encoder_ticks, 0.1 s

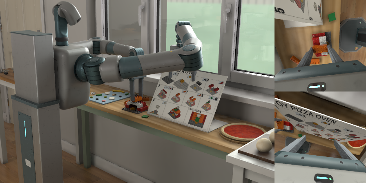R joints 107 60 -86 106 -76 105 -139, 543 -374 242, 0 0 -100, 13 -99 0, 128. L joints 93 9 -93 102 92 -87 6, 516 -69 75, 0 0 -100, -100 -5 0, 63. Torso joints 557. Base. Camera -1018 -1534 692, 70 67 -26, 69 -72 0
3268,2730,1069,3258,1182,3247,470,128,3103,2146,994,3208,3095,1057,2119,63,557,0,0,2048

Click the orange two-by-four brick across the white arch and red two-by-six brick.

3268,2730,1069,3258,1182,3247,470,128,3098,2145,991,3208,3090,1060,2120,51,557,0,0,2048
